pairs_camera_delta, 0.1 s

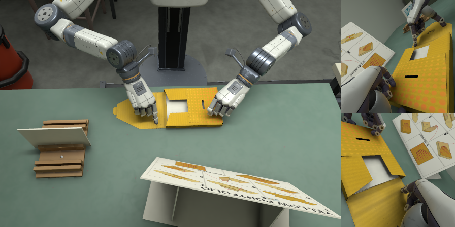R -85 -15 960, -4 51 86, 58 72 -40, 76, tips 15 -16 121, 15 108 123, 6 44 74, -10 40 67, -21 39 60. L 161 -8 959, -23 64 73, 70 -42 59, 29, tips 16 -17 107, 16 -78 107, 6 -44 74, -10 -40 66, -22 -39 60. Camera 832, 3 -51 -86

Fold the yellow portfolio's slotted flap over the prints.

R: position x=-2 y=+3 z=+6 rotation rx=-0.3 ry=+0.6 rz=+0.1 grip=-16 thumb thumb_x=+3 thumb_y=+10 thumb_z=+3 index index_x=+0 index_y=-2 index_z=+0 middle middle_x=+0 middle_y=+0 middle_z=+0 ring ring_x=+0 ring_y=+0 ring_z=+0 little little_x=+0 little_y=+0 little_z=+0 | L: position x=-1 y=+3 z=+0 rotation rx=+0.3 ry=+0.0 rz=-0.2 grip=-1 thumb thumb_x=+2 thumb_y=+0 thumb_z=-1 index index_x=+0 index_y=+0 index_z=+0 middle middle_x=+0 middle_y=+0 middle_z=+0 ring ring_x=+0 ring_y=+0 ring_z=+0 little little_x=+0 little_y=+0 little_z=+0
